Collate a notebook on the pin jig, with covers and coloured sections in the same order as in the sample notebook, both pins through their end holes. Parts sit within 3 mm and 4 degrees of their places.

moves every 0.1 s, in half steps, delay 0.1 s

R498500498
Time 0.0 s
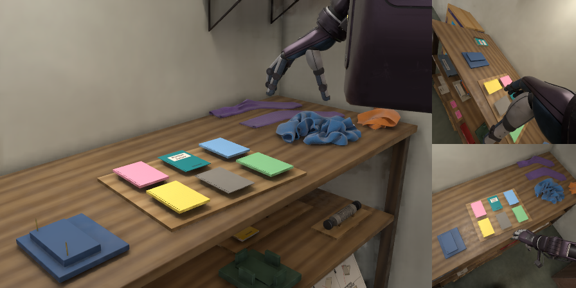C521 R537550447500600500408500540081t513490603i518589604m503590605r489590602l476588586e604462419

B501498500
B503492499
B506483497
B509473496
B512465495
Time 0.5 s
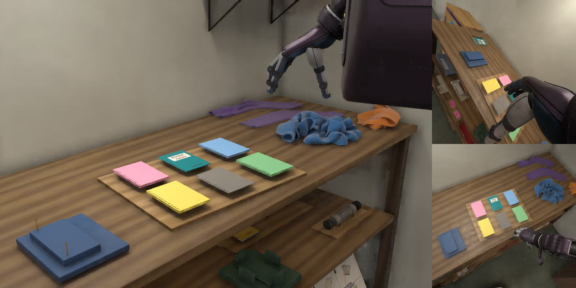C521 R538550453500600500409500541081t513490603i518589604m503590605r489590602l476588586e604462425

B514458494
B517452493
B518448492
B519444492
B519443492
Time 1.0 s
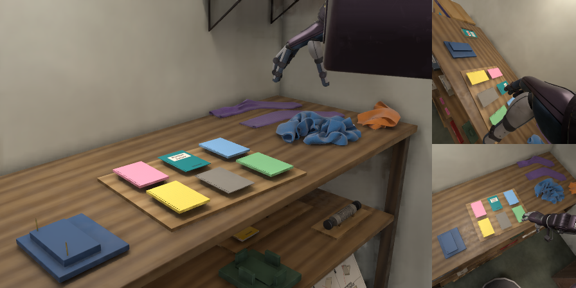C521 R543550477500600500410500543081t513490603i518589604m503590605r489590602l476588586e608462444

B520442492
B520443491
B519445492
B517449493
B515455494
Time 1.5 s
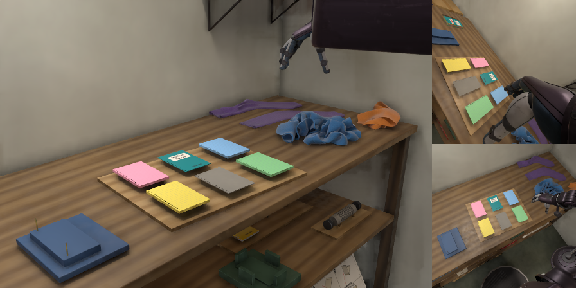C521 R550550508500600500411500545081t513490603i518589604m503590605r489590602l476588586e615462473

B513461494
B511468495
B508477496
B506485498
hold
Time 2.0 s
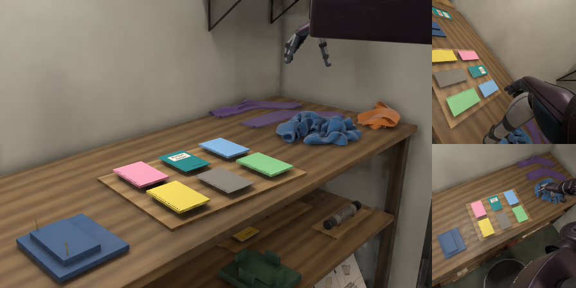C521 R556550526500600500412500547081t513490603i518589604m503590605r489590602l476588586e620462493

hold
hold
hold
hold
hold
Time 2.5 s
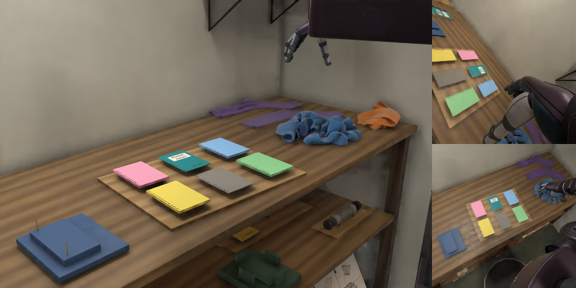C521 R555550526500600500412500547081t513490603i518589604m503590605r489590602l476588586e620462493

hold
hold
hold
R498504498
R498514498e498512502
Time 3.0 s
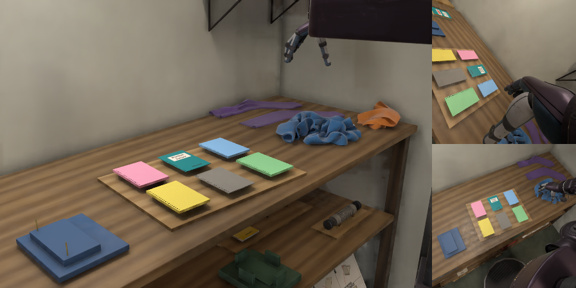C521 R555550526500600500412500547081t513490603i518589604m503590605r489590602l476588586e620462493

R496528498e498526502
R496540498e498540502
R496550498e500550502
R498556498e502558504
R498546498e500546502
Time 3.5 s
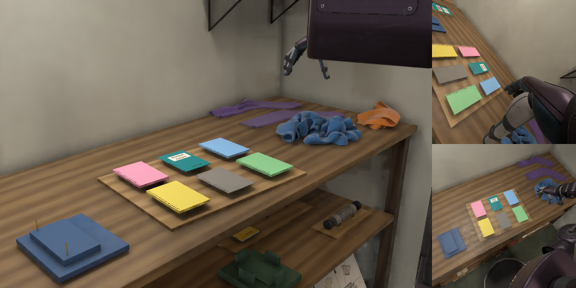C521 R555560526500600500412500547081t513490603i518589604m503590605r489590602l476588586e620470493

R498540498e498540502
R498540498e498540502
R496538498e498538502
R498538498e498538502
R498538498e498538502
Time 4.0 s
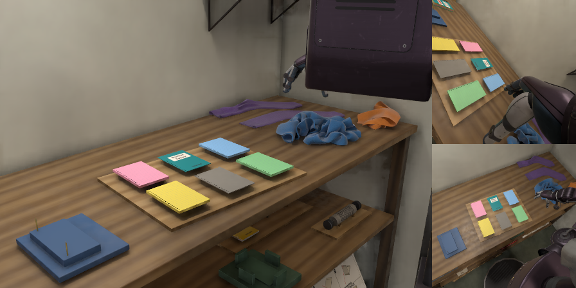C521 R555571526500600500412500547081t513490603i518589604m503590605r489590602l476588586e620483494

R498538498e498536502
R498538498e498538502
R496538498e498538502
R496536498e498538500
R498542498e498540502
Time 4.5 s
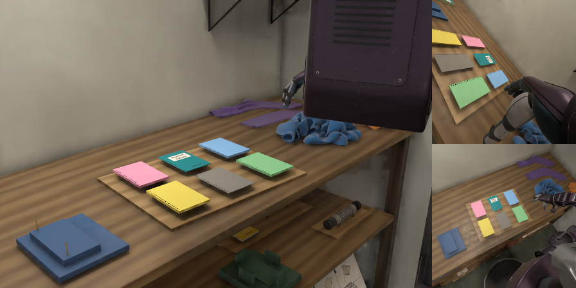C521 R555580526500600500412500547081t513490603i518589604m503590605r489590602l476588586e620491494

R498540498e498540502
R498534500e498532500
R498520498e496520498
hold
hold
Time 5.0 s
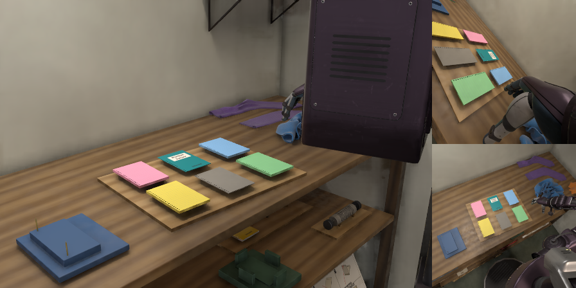C521 R556588526500600500412500547081t513490603i518589604m503590605r489590602l476588586e620499493

hold
R496502500
hold
hold
hold
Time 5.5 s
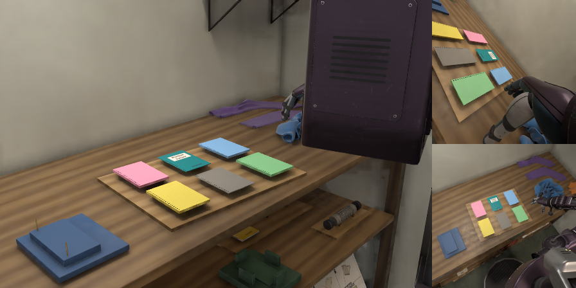C521 R555588526500600500412500547081t513490603i518589604m503590605r489590602l476588586e620499493

R493500493496504502500
R487502491489508505500
R479502486483514510500
R474502483478518514500
R466500480472524517500
R458500477466528519500e493516513
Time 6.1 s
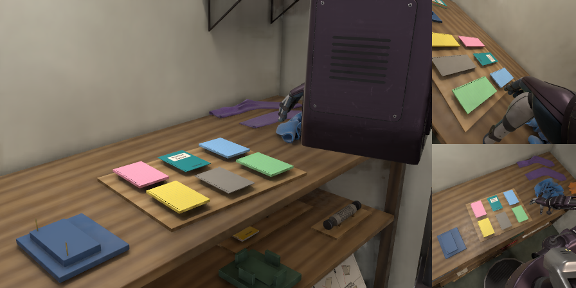C521 R551588523491599487417500556081t513490603i518589604m503590605r489590602l476588586e618500495

R452498475459534522500e493520513
R447496472453538523500e488518517
R441492472447544525500
R438490475443548526500
R434488477437552528500
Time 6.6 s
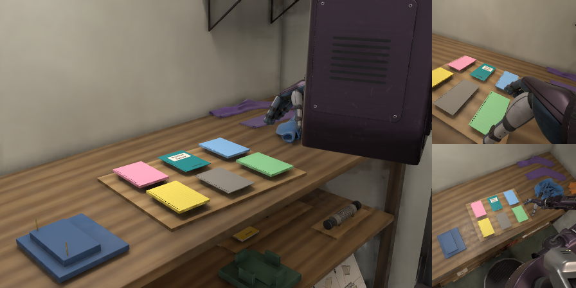C521 R540586517468586461436510576081t513490603i518589604m503590605r489590602l476588586e616504498

R434486481431556527500e480524522
R431486485425560524500
R433488491421562522500
R434488497417566521500
R439490504414568519500
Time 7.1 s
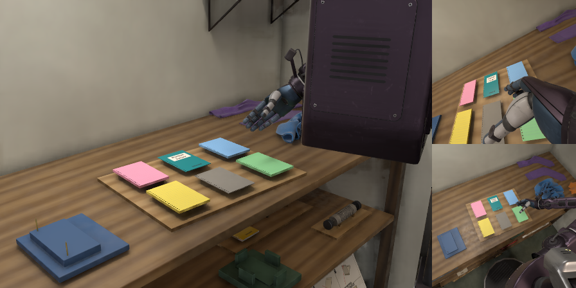C521 R522582513428544446470550581081t513490603i518589604m503590605r489590602l476588586e611509504

R445496510410570517500
R448502519408574514500e474536519
R455510525408578510500e472534515
R462516532409580508500e474532515
R472524535409582504500
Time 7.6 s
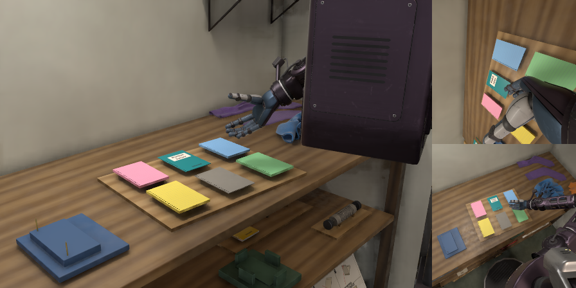C521 R508580518401502486497595531081t513490603i518589604m503590605r489590602l476588586e604517509

R480528536409584502500
R489536529410584498500
R494540519412584497500
R499544506412580493500
R503544490415576489500
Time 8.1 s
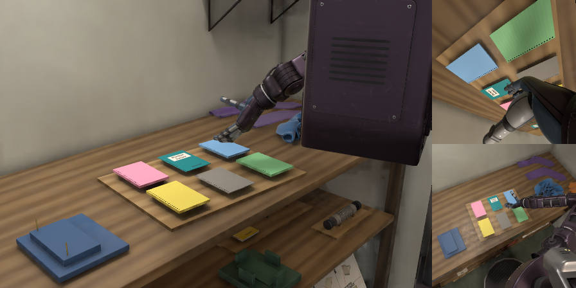C521 R504590529420520556487586450081t513490603i518589604m503590605r489590602l476588586e596525512

R505540476417570487500
R504534462419566485500
R501528450423560484500
R500520442425554482500
R499512436430548480500
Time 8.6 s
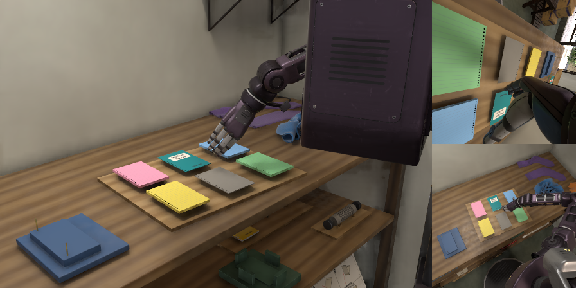C521 R507601521462572559454541421081t513490603i518589604m503590605r489590602l476588586e590530514

R497504435436542481500
R495498437442536482500
R494492441448530482500
R494488445451526485500
R493486453459520486500
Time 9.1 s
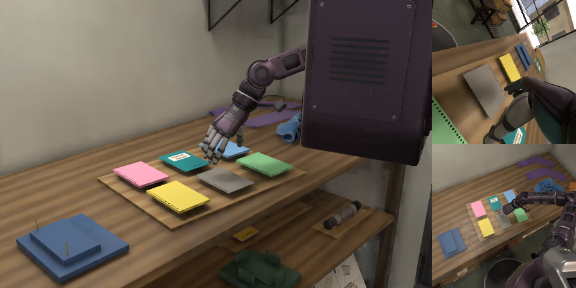C521 R507602506488596525434511426081t513490603i518589604m503590605r489590602l476588586e587532515

R494486461467516488500
R495488469475512491500
R496490477483508494500
R499494486488504497500
hold
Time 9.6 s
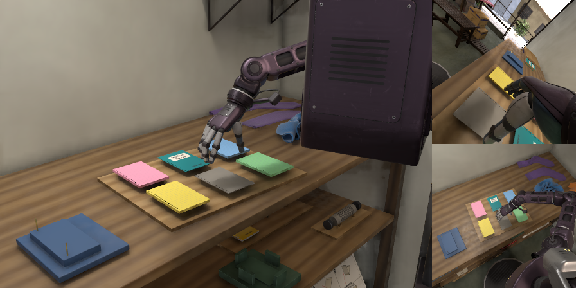C521 R506599496499600498424498435081t513490603i518589604m503590605r489590602l476588586e584534515

hold
hold
R498516498
R498534496502498498500
R498550496
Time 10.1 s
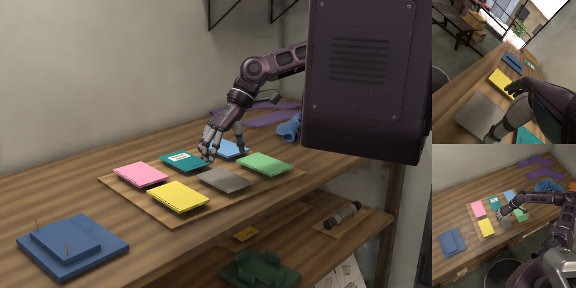C521 R506599496499600496424497435081t513490603i518589604m503590605r489590602l476588586e584535515

R498556496
R500556496
R500548498
R500536498
R500524498
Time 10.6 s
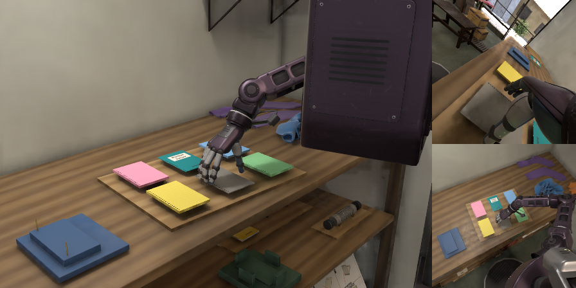C521 R506614495500600497425498434081t513490603i518589604m503590605r489590602l476588586e581542514

R500514498
hold
hold
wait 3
R498498496
hold
